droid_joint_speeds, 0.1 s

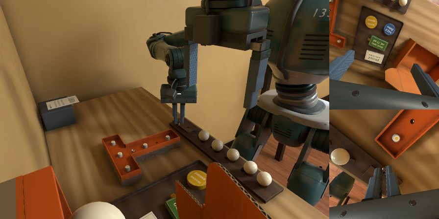R joints 61 54 -70 125 -106 97 20, 360 -201 68, 0 -1 -100, 73 -68 1, 9. L joints 114 16 -94 71 -69 99 -124, 509 62 307, 0 0 -100, 0 100 0, 110. Torso joints 405. Base. Camera 784 272 452, -54 -70 -48, -78 63 -4

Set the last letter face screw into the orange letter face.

[0.22, -0.24, -0.07, -0.54, 0.08, 0.00, -1.61, 1.00, 0.00, 0.00, 0.00, 0.00, 0.00, 0.00, -0.01, 0.00, 0.000, 0.000, 0.000, 0.00]
